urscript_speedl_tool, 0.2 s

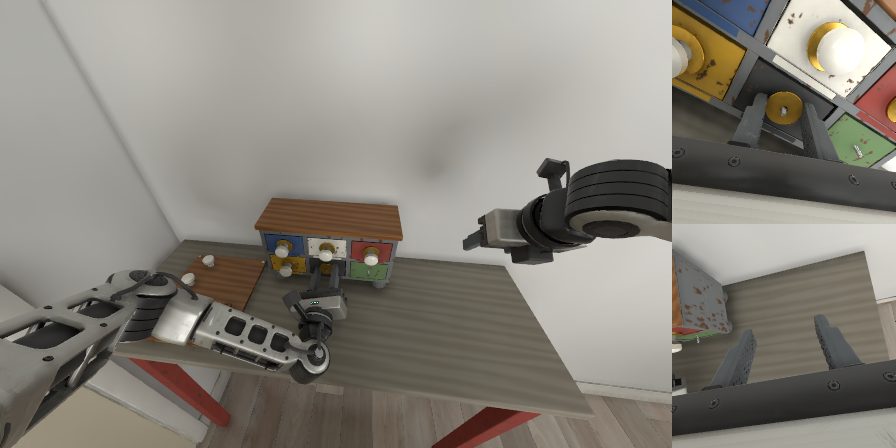R 282 291 306, 7 83 56, 99 0 -11, 62. L -24 448 378, 12 0 99, 94 -33 -11, 36. Base. Camera 526, 0 62 79, 100 0 0

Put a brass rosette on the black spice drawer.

speedl(in_tool([0.000, 0.000, 0.000, 0.00, 0.00, 0.00]), a=5) # right
rq_move(110) # right
speedl(in_tool([0.000, 0.000, 0.000, 0.00, 0.00, 0.00]), a=5) # left
rq_move(139) # left
set_base([0.000, 0.000, 0.00])
